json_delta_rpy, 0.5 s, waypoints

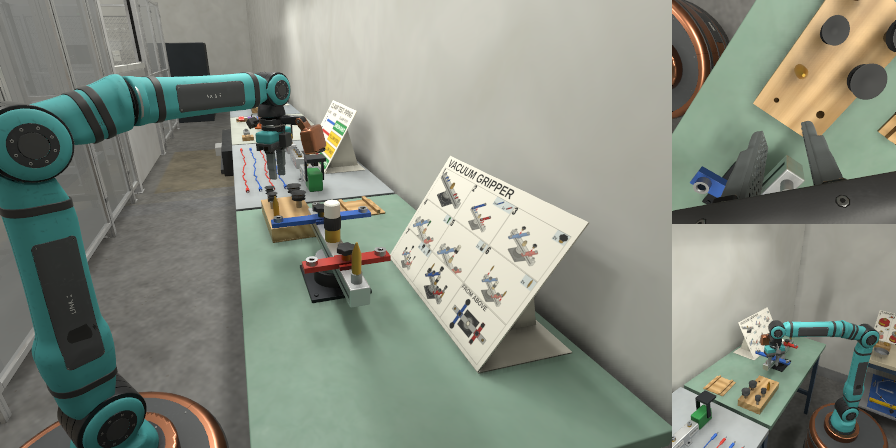R 619 126 195, 0 -1 -100, 88 47 0, 34. Camera 89 -813 513, 56 72 -41, 78 -62 -2

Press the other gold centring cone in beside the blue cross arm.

{"arm": {"position": {"x": 12.3, "y": 51.5, "z": -63.4}, "rotation": {"roll": 0.6, "pitch": -0.1, "yaw": -2.5}}}
